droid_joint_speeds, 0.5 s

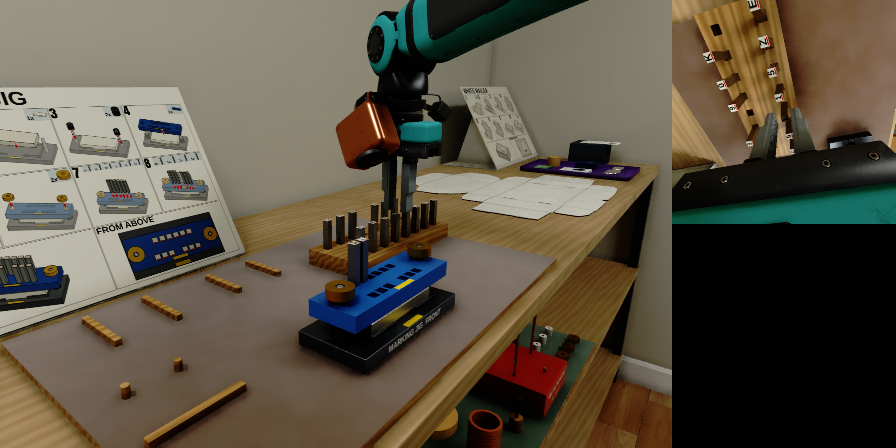R joints 29 6 95 0 79 -118, 636 -320 94, 0 0 -100, -100 3 0, 19. Camera 288 272 258, 60 -75 -28, -79 -62 -1

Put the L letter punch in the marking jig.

[0.00, 0.00, 0.02, 0.00, -0.02, 0.00, 0.83]
